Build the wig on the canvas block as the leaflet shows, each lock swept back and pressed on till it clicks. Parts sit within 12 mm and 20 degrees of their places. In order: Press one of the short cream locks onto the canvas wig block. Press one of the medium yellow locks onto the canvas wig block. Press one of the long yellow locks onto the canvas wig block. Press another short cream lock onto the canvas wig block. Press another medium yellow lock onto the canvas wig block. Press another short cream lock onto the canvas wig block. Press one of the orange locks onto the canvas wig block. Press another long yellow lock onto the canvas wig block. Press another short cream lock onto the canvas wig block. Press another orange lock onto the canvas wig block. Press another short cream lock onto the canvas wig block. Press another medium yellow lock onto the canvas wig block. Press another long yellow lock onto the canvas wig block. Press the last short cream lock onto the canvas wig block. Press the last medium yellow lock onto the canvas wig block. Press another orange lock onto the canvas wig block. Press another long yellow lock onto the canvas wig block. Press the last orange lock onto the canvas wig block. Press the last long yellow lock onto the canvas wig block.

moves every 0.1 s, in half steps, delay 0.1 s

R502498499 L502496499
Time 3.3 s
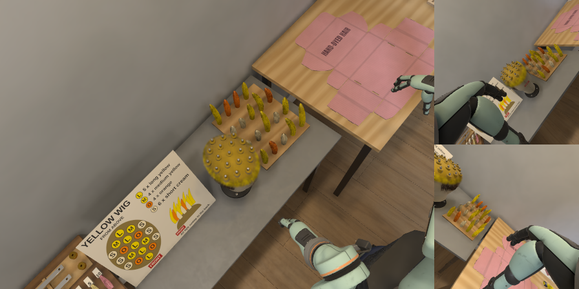C565 R605714372500600500438500578081t513490603i518589604m503590605e682710366 L525716283500600500562500422081t513510603i518411604m503410605e515718211

R503490496 L504490495
R506474494501500502500e506476490 L506476494501500502500e503480496
R508458494e514454484 L507458492e508460489
R509444491503500501500e512440480 L509446491e510446488
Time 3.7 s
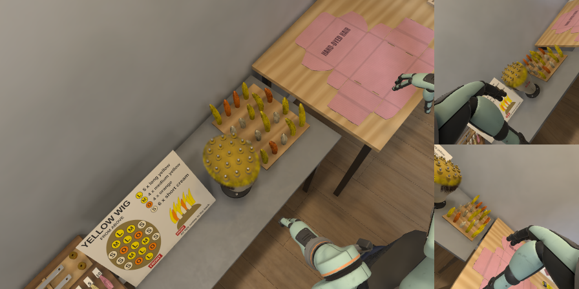C565 R606709371499600500438499578081t513490603i518589604m503590605e683704364 L525711282500600500562501422081t513510603i518411604m503410605e516713210

R505442493e506440481 L508442494e511444494
R502448499e505446484 L502448499e509448495
R499460503e505452488 L499458503e507454492
R497462504e505454488 L499460503e507454492
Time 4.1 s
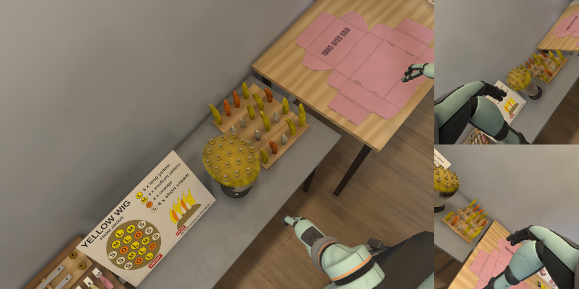C565 R606697370500600501438499578081t513490603i518589604m503590605e685692360 L526700281500600500562500422081t513510603i518411604m503410605e519701209

R501460502e505454488 L501460502e507456492
R502460499e503456489 L502460499e506456494
R500464500e502456490 L500460500e506458494
R499470503498500501500e502460492 L499468503e504460495
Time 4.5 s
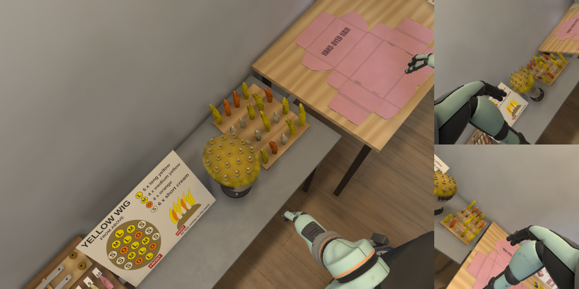C565 R606689371500600501438499578081t513490603i518589604m503590605e686681357 L525691282500600500562501422081t513510603i518411604m503410605e521691207

R498482505e503466496 L498482505e502468492
R498496505 L497494504499500498500
R499500503500500500500 L498500501
hold
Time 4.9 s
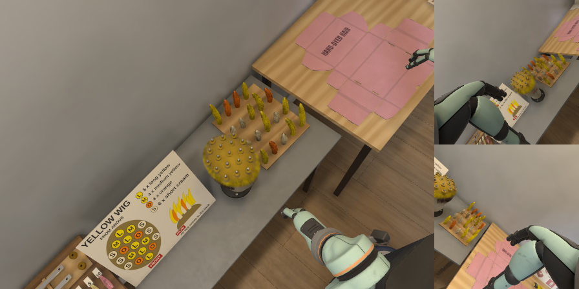C565 R605688372500600500438500578081t513490603i518589604m503590605e687677357 L525690283501600500563499422081t513510603i518411604m503410605e521687206

R502494499
hold
hold
L505494497
